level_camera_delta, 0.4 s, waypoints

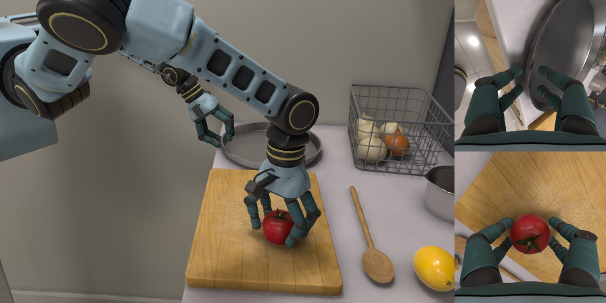R 93 419 547, 0 100 0, -74 0 67, 54, tips 19 -34 131, 19 36 131, -19 36 131, -19 -36 131. L -9 442 977, 56 82 -12, 80 -57 -17, 23, tips 19 20 131, 19 -19 131, -19 -19 131, -19 20 131. Camera 466, 0 45 90, 100 0 0

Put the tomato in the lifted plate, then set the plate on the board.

R500500500500500500489t500502500i500492500m500498501r500503500 L500503500500500500488t500492500i500506500m500507500r500492500
